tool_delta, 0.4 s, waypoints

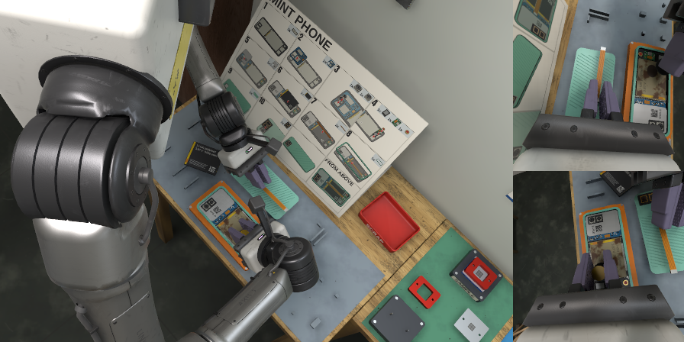R 81 996 282, -51 69 52, 73 2 68, 18. L 122 1013 405, 52 67 -53, -71 0 -70, 8. Base. Camera 1054, 10 92 39, 99 -11 0

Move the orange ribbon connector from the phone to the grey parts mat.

R500500500500500500482 L493500507500500500498 B500500500
